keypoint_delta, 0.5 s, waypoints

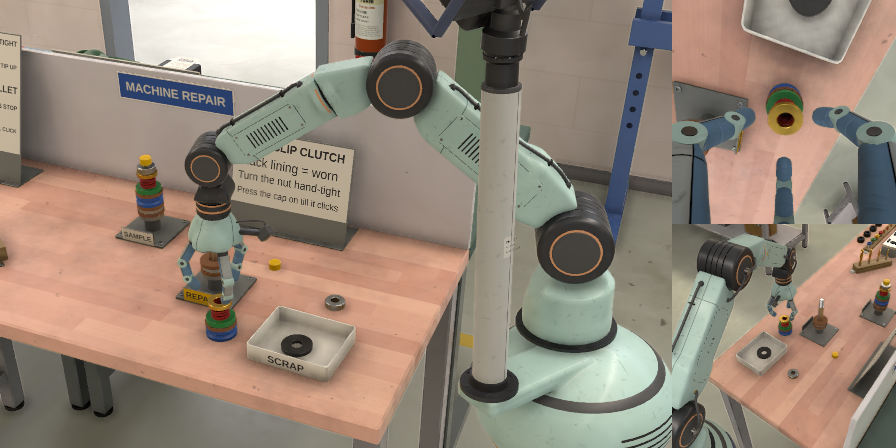R -204 893 1310, -1 100 0, -59 0 -81, 65, tips 0 -41 146, 35 20 146, -35 21 146. Base. Camera 1000, 0 50 86, 100 -1 0

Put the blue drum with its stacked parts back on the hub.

R499591500504500503495500498t500500500i500500500m499501500 B500500500
